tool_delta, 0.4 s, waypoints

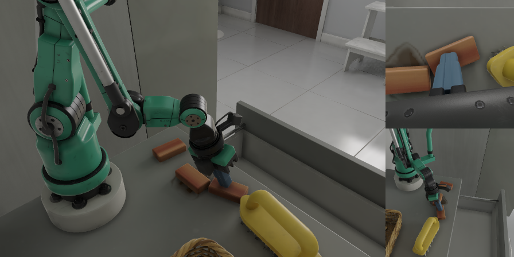R 46 441 428, 30 95 11, 76 -17 -63, 0. Camera 473, -2 60 80, 100 3 0

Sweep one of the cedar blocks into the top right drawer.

R511501506500503501500
